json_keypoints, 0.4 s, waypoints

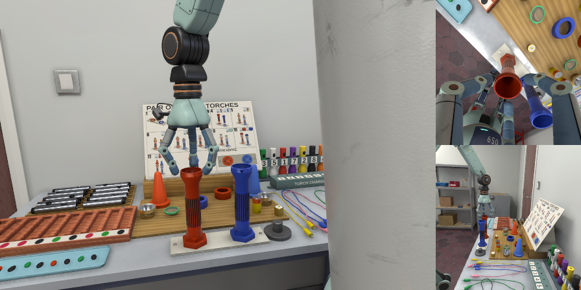R 396 110 194, 0 0 -100, 5 -100 0, 58, tips 0 -37 147, 32 19 146, -32 19 147. Base. Camera -134 303 351, 88 -43 -19, -45 -89 -3
{"arm": {"points": [395.4, 109.8, 314.4, 393.6, 149.1, 194.4, 397.7, 70.8, 194.3], "thumb": [0.0, -37.3, 146.6], "index": [32.1, 18.5, 146.5], "middle": [-32.0, 19.1, 146.6]}, "base": [0.0, 0.0, 0.000]}

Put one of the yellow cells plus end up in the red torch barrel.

{"arm": {"points": [417.9, 87.5, 344.4, 415.9, 126.7, 224.4, 420.2, 48.6, 224.3], "thumb": [0.0, -37.8, 146.6], "index": [32.0, 18.6, 146.4], "middle": [-32.0, 19.0, 146.6]}, "base": [0.1, 0.0, 0.000]}
